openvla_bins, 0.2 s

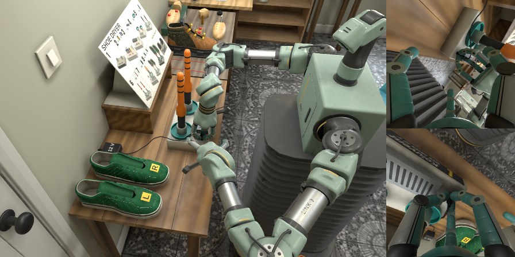R 37 30 1162, -8 67 74, -10 73 -67, 5, tips 0 -10 145, 7 3 143, -11 8 146. L 47 82 1052, -9 -8 99, -83 -54 -12, 133, tips 0 75 147, 64 -37 147, -65 -37 147. Base. Camera 951, 1 -68 -73

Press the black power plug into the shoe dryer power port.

128 124 124 128 128 128 30 128 128 128 128 128 128 128 128 128 128 128 128 128 128 128 240 128 128 128 128 128 128 128 128 128 128 128 128
